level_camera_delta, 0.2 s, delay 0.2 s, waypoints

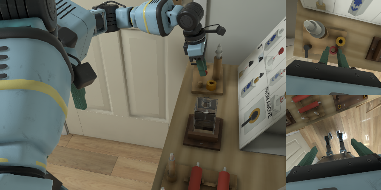R -157 351 357, 0 100 0, -37 0 -93, 110. L 174 631 890, 24 97 -6, -26 0 -97, 26. Base. Camera 704, -4 64 77, 100 6 0

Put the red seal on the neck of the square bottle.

R500500500 L488458415500500500497 B500500500
